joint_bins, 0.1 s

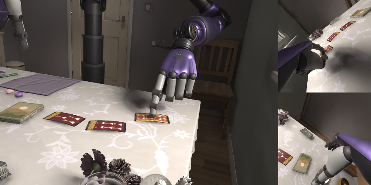R joints 46 -2 -51 96 4 -103 52, 747 79 963, 0 0 -100, 100 0 0, 168, tips 26 -18 216, 37 182 218, 7 183 219, -22 184 213, -49 181 180. L joints -40 44 12 129 19 -43 32, 473 564 752, 15 0 -99, -99 -5 -15, 0, tips 57 -137 165, 51 -192 212, 10 -71 112, -17 -66 103, -38 -66 95. Torso joints 543. Camera 1281 697 1079, -91 -27 -32, -31 95 7

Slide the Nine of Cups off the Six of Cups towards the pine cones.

128 128 128 128 128 128 128 255 128 128 128 128 128 128 128 128 128 128 128 128 128 128 128 129 140 128 120 140 138 123 0 128 128 128 127 129 128 128 128 128 128 128 128 128 128 128 128
